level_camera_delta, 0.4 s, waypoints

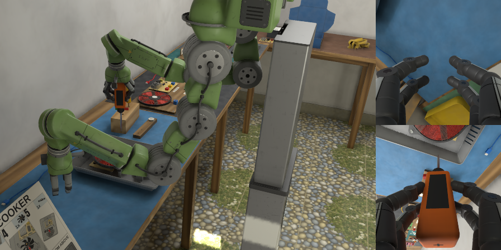R -227 672 1522, 2 94 34, -100 2 0, 34, tips 17 -26 145, 18 25 145, -18 26 145, -18 -25 145. L -342 765 1051, -12 96 26, 33 29 -90, 30, tips 19 23 147, 18 -23 147, -18 -23 146, -18 23 147. Base. Camera 925, 3 46 89, 100 -6 0

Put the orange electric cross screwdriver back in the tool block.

R481499663501520500485t501539479i501449467m501447464r501552462 L500500501500500500499t500499500i500500500m500500500r500499500 B500500500
